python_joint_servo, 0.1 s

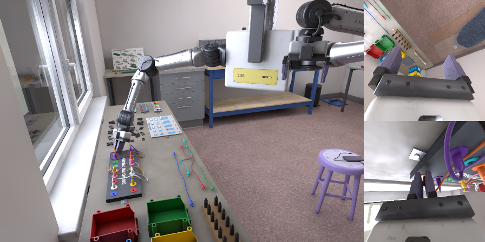R joints 68 75 -117 80 72 -14 31, 449 -615 39, 48 -5 -88, 12 99 0, 10. L joints 107 51 -83 117 109 -103 69, 431 220 482, 0 0 -100, 0 100 0, 94. Torso joints 356. Base. Camera 1225 250 634, -80 -47 -37, -49 87 -4
right.servo_j([1.180, 1.314, -2.045, 1.389, 1.259, -0.239, 0.535])
right.gripper.move(0.010)
left.servo_j([1.862, 0.885, -1.444, 2.040, 1.901, -1.795, 1.205])
left.gripper.move(0.094)
torso.move(0.356)
base.move(0.000, 0.000, 0.000)

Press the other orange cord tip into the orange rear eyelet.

right.servo_j([1.172, 1.301, -2.054, 1.381, 1.263, -0.253, 0.537])
right.gripper.move(0.000)
left.servo_j([1.864, 0.888, -1.443, 2.043, 1.905, -1.797, 1.206])
